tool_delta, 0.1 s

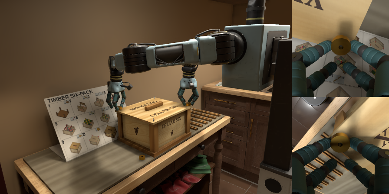R 208 335 1071, 0 100 8, -100 0 -1, 23, tips 18 -19 131, 19 19 131, -19 14 130, -19 -13 130. L -162 336 1035, -7 100 4, -45 0 -89, 21, tips 19 19 131, 19 -18 131, -19 -13 129, -19 12 129. Base. Camera 533, -1 27 96, 100 3 0

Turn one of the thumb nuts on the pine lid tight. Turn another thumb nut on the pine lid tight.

R503489500506500574484t500511497i500483495m500489496r500511496 L504489499506499577484t500490496i500514495m500509496r500491496
